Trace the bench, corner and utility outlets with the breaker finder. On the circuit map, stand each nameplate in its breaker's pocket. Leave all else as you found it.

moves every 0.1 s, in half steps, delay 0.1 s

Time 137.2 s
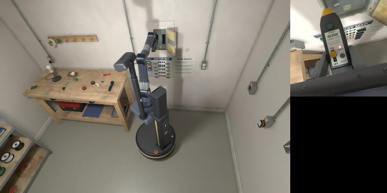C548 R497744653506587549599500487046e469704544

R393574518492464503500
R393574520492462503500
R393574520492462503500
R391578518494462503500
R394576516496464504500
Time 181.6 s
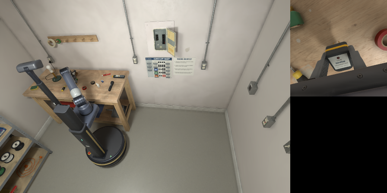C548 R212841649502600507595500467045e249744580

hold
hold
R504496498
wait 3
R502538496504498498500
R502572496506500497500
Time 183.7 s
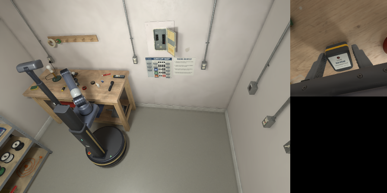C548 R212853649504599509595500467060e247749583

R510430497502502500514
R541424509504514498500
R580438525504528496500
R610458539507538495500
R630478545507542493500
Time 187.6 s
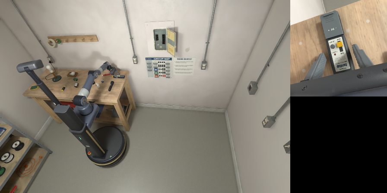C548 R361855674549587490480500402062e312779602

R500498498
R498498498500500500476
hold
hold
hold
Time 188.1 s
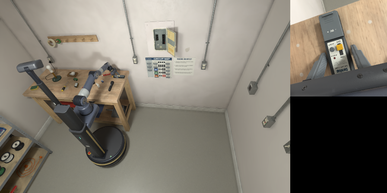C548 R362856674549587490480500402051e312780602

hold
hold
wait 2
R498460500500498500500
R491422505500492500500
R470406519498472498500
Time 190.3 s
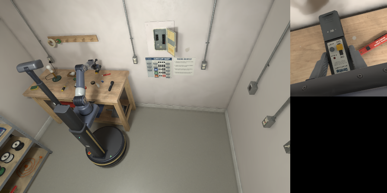C548 R285833698496589546600506497047e289746593

R387534505502434498500
R394534498502436498500
R394534492504434498500
R397534488506436499500
R407530487506442499500
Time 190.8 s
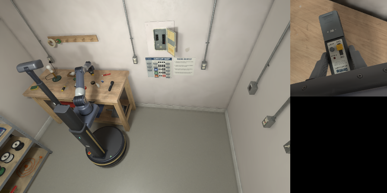C548 R254842699471588538583503556047e281757598

R425522487506450499500
R457512491506470501500
hold
hold
R502496498500500500500
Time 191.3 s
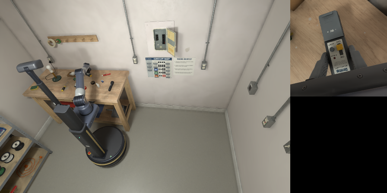C548 R241847697461586532563500578047e276766601

hold
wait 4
R502496496
hold
hold
R502496498
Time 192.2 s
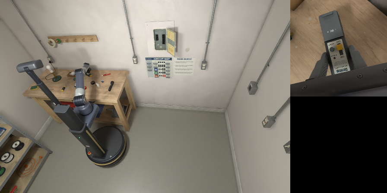C548 R241847697461587531563500578047e276766601

hold
R502510498
R502536498500500500500
R502548498
R502538498
R502518496
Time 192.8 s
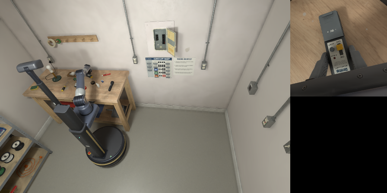C548 R241855697461587531563500578047e276770602

R502506496
hold
R500498498500500500500
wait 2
R502500498500500500513
hold
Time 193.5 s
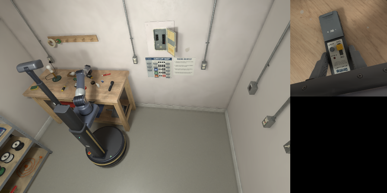C548 R241856697461587531563500578047e276772602

hold
R500496498
R501472494500500500540
R501432488500500500540
R501398470500500500540
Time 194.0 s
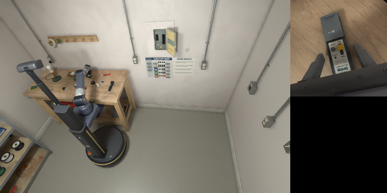C548 R241853697461587531563501578073e276770602

R501386442500500500532
R500388428
R502406430
R502438450
R503470474
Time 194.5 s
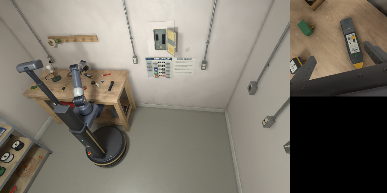C548 R241826682461587531563500578110e277742589

R503494492
hold
hold
hold
hold
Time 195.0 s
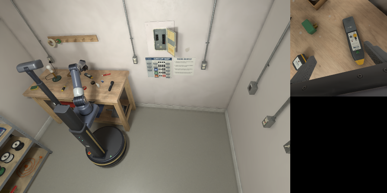C548 R241824680461587531563500578110e277738586

hold
hold
hold
hold
hold
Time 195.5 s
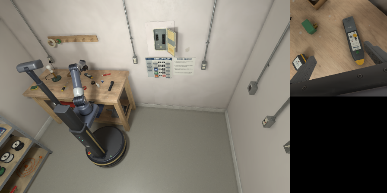C548 R241824680461587531563501578110e277738586

done
